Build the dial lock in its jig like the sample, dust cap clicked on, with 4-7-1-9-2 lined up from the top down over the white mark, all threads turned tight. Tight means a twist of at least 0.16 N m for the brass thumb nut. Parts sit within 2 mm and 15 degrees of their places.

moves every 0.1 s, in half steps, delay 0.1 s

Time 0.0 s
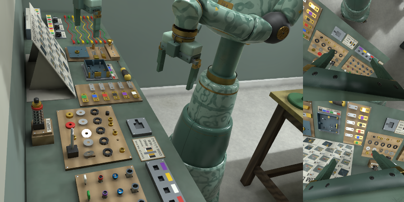C534 R458600495500600499570499428110e485524560 L535601428500600501569500428110e604557447

hold
Le504498482
L500498500e512494453
L500498500e517488432
R503498499 Le516482423
Le512476424
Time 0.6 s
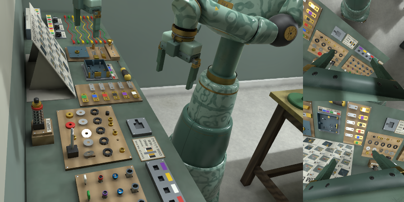C534 R457600495500600499570499428110e485524559 L535601428500600500569500428110e606556439

L499500502e507470424
Le505462425
L501500503502502501500e501456430
Le498452434
Le491448440
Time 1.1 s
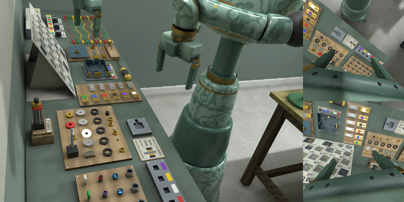C534 R458600495500600499570499428110e485524559 L535601428500600500569500428110e607548420

R510484495500504500500 L505488498e495458454
R522464485500510500500 L506472494e502472469
R536444477500516500500 L509458493
R547432470500518500500 L512448489
R552422465500520500500 L515442488
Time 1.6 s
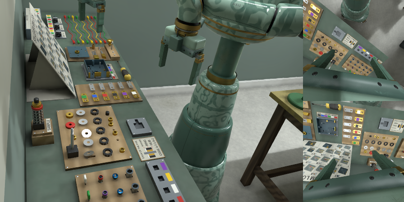C534 R463591492500600499564499423110e484522560 L537595426500600501569500428110e607538409

R556416462500522500500 L513436488
R556412460501524498500 L513434488
R558414461503524499500 L514436486
R556416462503524499500 L514438486
R552422465500522500500 L513442488
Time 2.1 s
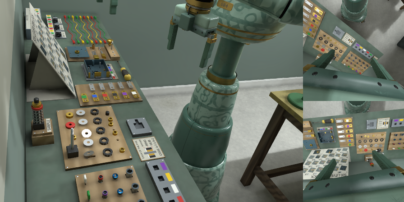C534 R477569482499600500547500411110e480514555 L540578423500600501569501428110e609531402

R545430467500518500500 L512448489
R539440473501514498500 L511456493
R525462483501510498500 L506472496
R511484493 L503488499
hold
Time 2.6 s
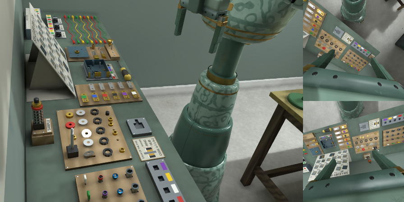C534 R487555475500600500534500406110e477506547 L542568420500600501569501428110e610522396

hold
hold
B502504500
B507513500
B512524500
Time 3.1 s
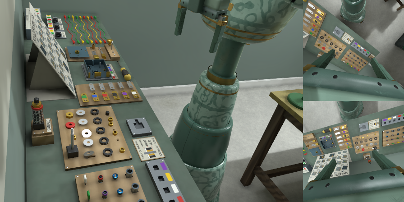C534 R487555475500600500534500406110e477505546 L542567420500600501569500428110e610522395

L503502491 B517534500
B521541501
B524545501
B524546500
B522543500
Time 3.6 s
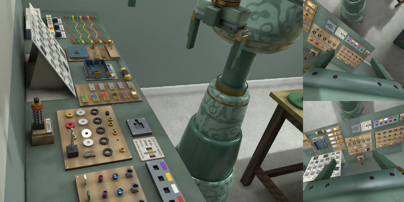C534 R494555452500600500534500406110e483505527 L549568398500600501569501428110e616522376

B519537500
B514527501
B509516500
hold
hold
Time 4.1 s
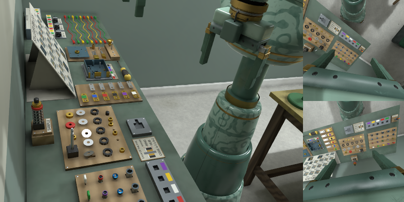C534 R499555435500600501534501406110e488505508 L554568381500600502569501428110e621522358

hold
hold
hold
hold
hold
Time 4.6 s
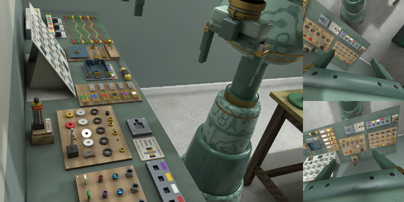C534 R498555437500600500534500406110e488505509 L554568382500600501569501428110e621522358

hold
hold
hold
hold
R501502498 L500502500
